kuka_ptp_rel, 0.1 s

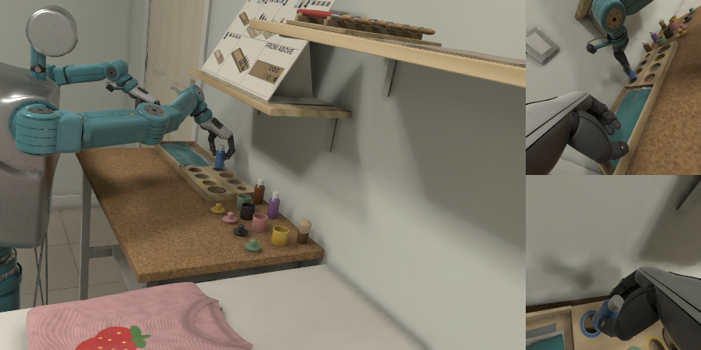R joints 103 -15 -73 39 36 -90 98, 707 38 85, 17 18 -97, 72 -70 0, 25, tips 15 26 124, 21 66 125, 4 65 125. L joints 87 78 -57 122 84 -59 15, 527 288 121, 15 -9 -98, -85 49 -17, 23, tips 15 -28 124, 21 -65 125, 4 -66 125. Torso joints 169. Base. Camera 13 -1403 563, 49 81 -32, 87 -47 15

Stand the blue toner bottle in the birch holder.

R: PTP_REL {A1 0.15, A2 -0.94, A3 -0.59, A4 -1.57, A5 0.29, A6 0.75, A7 0.23}
R: GRIP(9.6)
L: PTP_REL {A1 -0.05, A2 -0.01, A3 -0.03, A4 -0.07, A5 0.00, A6 0.06, A7 -0.06}
L: GRIP(23.0)
